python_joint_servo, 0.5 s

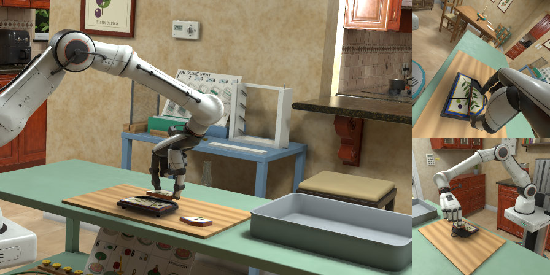R joints 18 35 81 9 94 -148, 637 -54 72, 1 1 -100, 2 100 1, 42, tips 21 23 177, 22 109 178, 9 64 89, -15 61 80, -31 60 72. Torso joints 463. Base. Camera -643 -1550 569, 68 71 -17, 73 -68 6
arm.servo_j([0.311, 0.613, 1.416, 0.152, 1.634, -2.578])
arm.gripper.move(0.042)
arm.move_thumb(0.021, 0.023, 0.177)
arm.move_index(0.022, 0.109, 0.178)
arm.move_middle(0.009, 0.064, 0.089)
arm.move_ring(-0.015, 0.061, 0.080)
arm.move_little(-0.031, 0.060, 0.072)
torso.move(0.463)
base.move(0.000, 0.000, 0.000)

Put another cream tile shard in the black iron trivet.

arm.servo_j([0.308, 0.637, 1.382, 0.110, 1.692, -2.614])
arm.gripper.move(0.026)
arm.move_thumb(0.023, 0.042, 0.174)
arm.move_index(0.023, 0.092, 0.175)
arm.move_middle(0.009, 0.063, 0.090)
arm.move_ring(-0.015, 0.062, 0.079)
